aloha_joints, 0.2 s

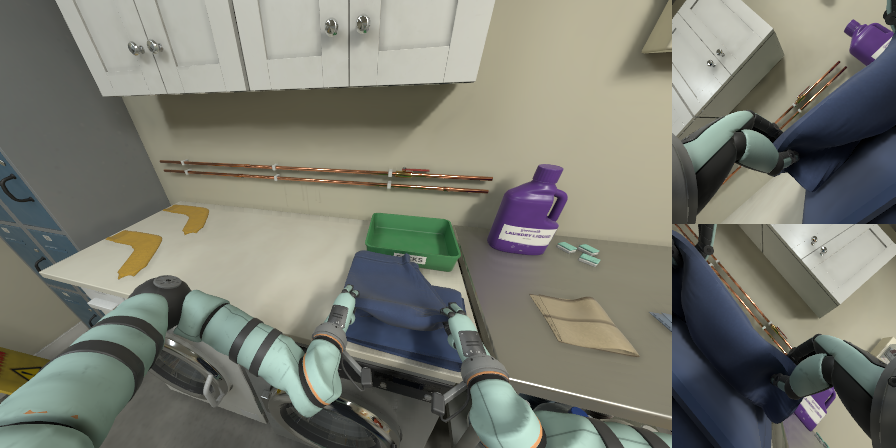R joints 59 56 -80 129 -1 -94 123, 502 -115 85, 76 7 -65, 63 17 75, 2, tips 15 36 102, 18 51 106, 5 50 106. L joints 71 48 -91 126 13 -114 146, 503 89 85, 76 -8 -65, -65 0 -76, 4, tips 16 -34 103, 18 -52 106, 5 -50 105. Torso joints 245. Base. Head 15 24. Camera 148 24 518, 83 24 -51, 26 -97 -3
[1.239, 0.843, -1.591, 2.207, 0.232, -1.988, 2.548, 0.05, 0.016, -0.034, 0.103, 0.018, -0.052, 0.106, 0.005, -0.050, 0.105, 1.030, 0.978, -1.389, 2.260, -0.016, -1.637, 2.145, 0.03, 0.015, 0.036, 0.102, 0.018, 0.051, 0.106, 0.005, 0.050, 0.106, 0.245, 0.000, 0.000, 0.000, 0.260, 0.419]

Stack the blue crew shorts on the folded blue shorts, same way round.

[1.199, 0.823, -1.627, 2.201, 0.166, -2.039, 2.586, 0.00, 0.018, -0.067, 0.083, 0.016, -0.025, 0.093, 0.004, -0.037, 0.098, 0.985, 0.963, -1.420, 2.253, -0.109, -1.664, 2.176, 0.00, 0.018, 0.066, 0.083, 0.016, 0.024, 0.092, 0.004, 0.038, 0.099, 0.244, 0.000, 0.000, 0.000, 0.260, 0.421]
